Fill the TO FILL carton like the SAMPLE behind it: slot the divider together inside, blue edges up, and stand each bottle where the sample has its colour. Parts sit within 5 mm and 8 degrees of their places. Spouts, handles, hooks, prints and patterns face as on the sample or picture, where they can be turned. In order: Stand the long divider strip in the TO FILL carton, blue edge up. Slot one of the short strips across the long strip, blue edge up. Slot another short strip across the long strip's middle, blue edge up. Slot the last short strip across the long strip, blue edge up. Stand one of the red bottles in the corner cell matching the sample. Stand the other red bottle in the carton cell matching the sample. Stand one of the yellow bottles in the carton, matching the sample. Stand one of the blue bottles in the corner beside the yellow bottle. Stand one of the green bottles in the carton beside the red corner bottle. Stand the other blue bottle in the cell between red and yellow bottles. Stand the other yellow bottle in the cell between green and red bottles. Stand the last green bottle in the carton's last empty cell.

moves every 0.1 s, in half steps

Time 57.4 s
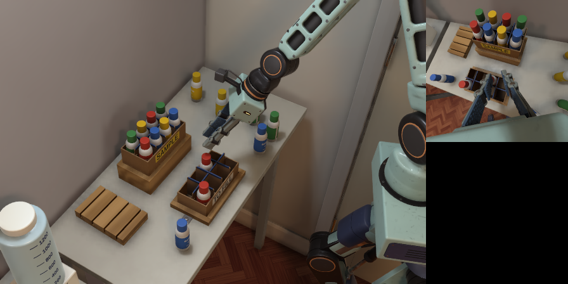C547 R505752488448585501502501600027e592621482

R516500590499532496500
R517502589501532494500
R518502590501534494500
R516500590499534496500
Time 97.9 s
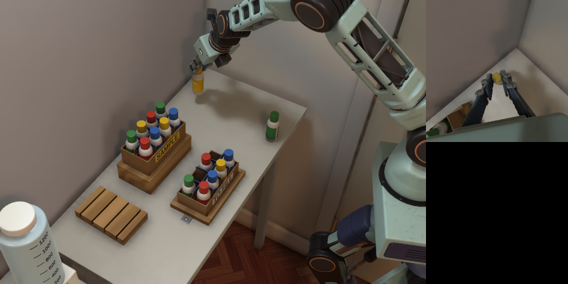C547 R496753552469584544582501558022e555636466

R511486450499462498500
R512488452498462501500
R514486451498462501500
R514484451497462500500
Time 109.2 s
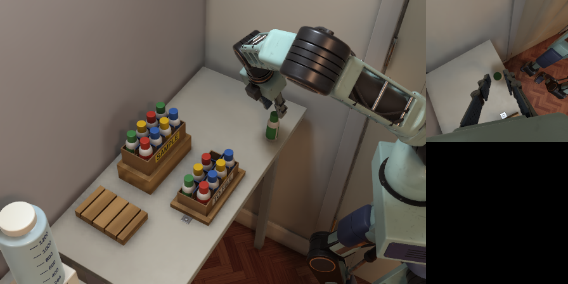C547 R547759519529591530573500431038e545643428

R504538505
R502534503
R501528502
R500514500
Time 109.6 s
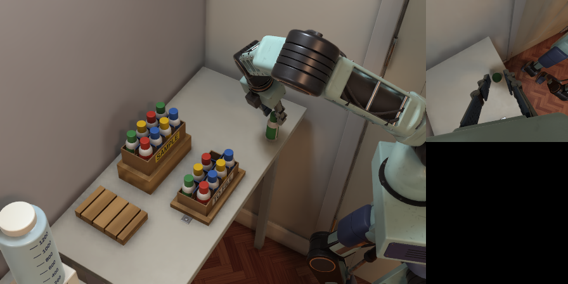C547 R548766520529591530572500431038e542647431

R500504500
hold
hold
R500500500500500500480
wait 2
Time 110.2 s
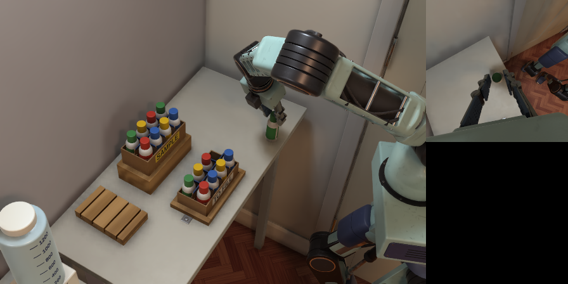C547 R548766520529591530573500431032e542647431

hold
hold
hold
R500500500500500500494
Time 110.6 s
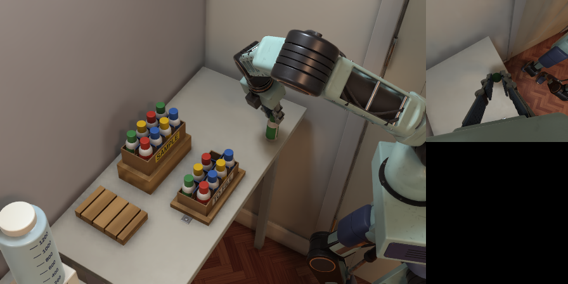C547 R548766520529591530573500431022e542647431

hold
hold
R500488500500488500500
R502478499498478501500
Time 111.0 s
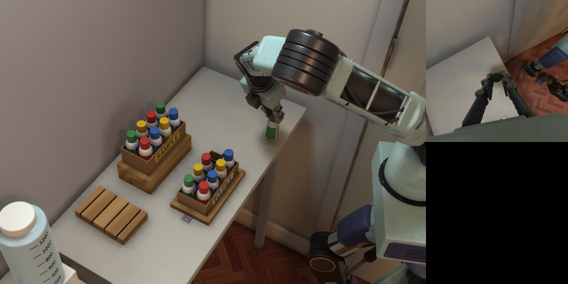C547 R548765520528591531575500434022e543646431

R502474499498470501500
R500474500498464501500
R499474498497462502500
R500474497497464502500
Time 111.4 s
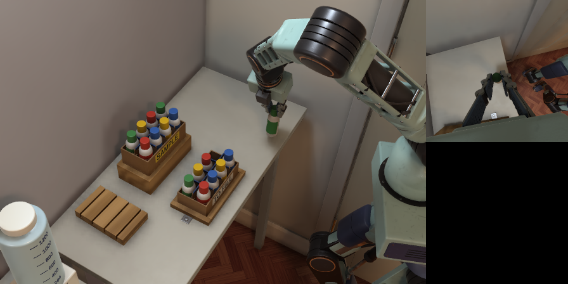C547 R547759519518592536589500455022e552635432

R500476497496464501500
R496476495497464500500
R495476496497462500500
R494476495497462500500
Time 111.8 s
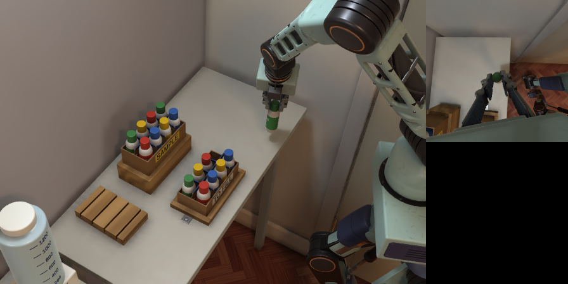C547 R547753518507593537598500482022e563625435

R493478493496464501500
R491480491496464501500
R491480491497462500500
R489482491497462500500
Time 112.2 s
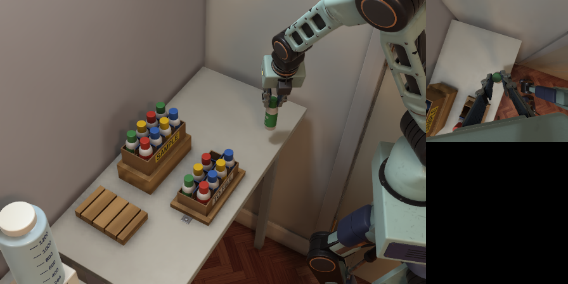C547 R545749517496593535599500511022e575617440

R486484491497464500500
R486486488497464500500
R485486486497464500500
R483486487498464501500
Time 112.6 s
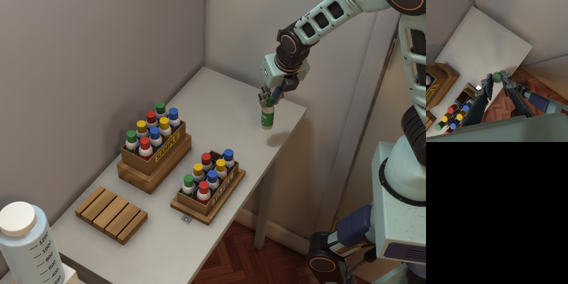C547 R541745514487594531593500538022e584613445

R483490487498462501500
R483492487497462500500
R482492488499464498500
R481492487500464500500
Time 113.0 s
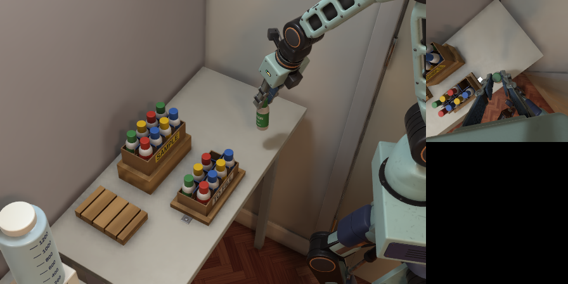C547 R538743511479594526578500562022e591611449

R481492484500462500500
R484494485500462500500
R482494486498462501500
R481494487498462501500
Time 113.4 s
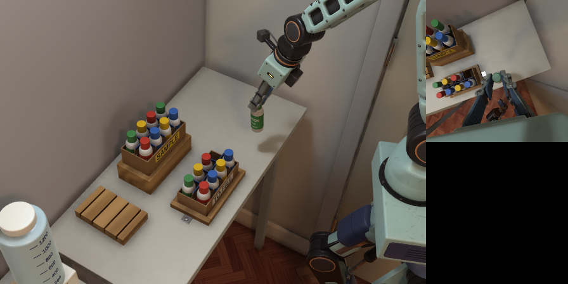C547 R534742508473594519557500582022e594611452

R481494487500462500500
R482494486500462500500
R482494486500464500500
R481494487501462502500
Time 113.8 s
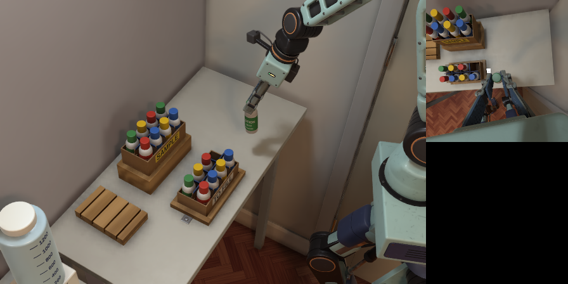C547 R530741505469595510532500595022e595611455

R481494487501462502500
R481494487500462503500
R482496486498462501500
R482496486500464500500
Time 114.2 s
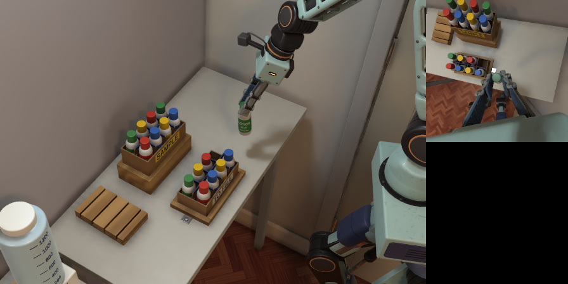C547 R525740502466594501503500600022e594612458

R482494486501464502500
R481494487500462503500
R482494488500462503500
R481494487500464503500
